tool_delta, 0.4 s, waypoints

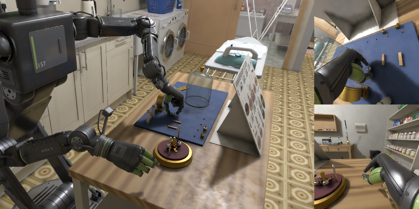R 21 519 593, 73 64 22, 60 -46 -66, 0, tips 15 37 124, 16 57 126, 6 44 75, -10 40 66, -21 39 59. L 107 567 995, 0 100 0, -99 0 -13, 13, tips 15 -27 124, 15 -66 125, 6 -43 74, -10 -40 66, -21 -39 60. Base. Camera 596, 3 47 88, 100 -6 0

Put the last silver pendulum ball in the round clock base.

R500500500500500500501t500500500i500500500m500500500r500501500l500500500 L500501504500500500501t500500500i500500500m500500500r500500500l500500500 B500500500
